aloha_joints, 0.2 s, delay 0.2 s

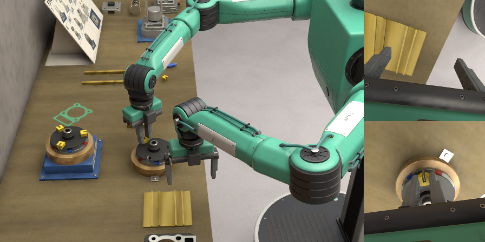R joints 88 2 -97 61 92 -82 113, 679 60 66, -1 0 -100, -81 -59 1, 17. L joints 91 52 -99 108 88 -82 -28, 556 263 84, 0 0 -100, -99 -10 0, 110. Torso joints 581. Camera 656 1341 1082, -6 -80 -60, -100 8 -1
[1.592, 0.914, -1.721, 1.889, 1.542, -1.439, -0.490, 1.00, 1.537, 0.040, -1.700, 1.071, 1.611, -1.438, 1.971, 0.15, 0.581]

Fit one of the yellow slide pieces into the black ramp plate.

[1.591, 0.912, -1.721, 1.884, 1.543, -1.439, -0.493, 1.00, 1.519, 0.037, -1.705, 1.060, 1.600, -1.427, 1.965, 0.10, 0.581]
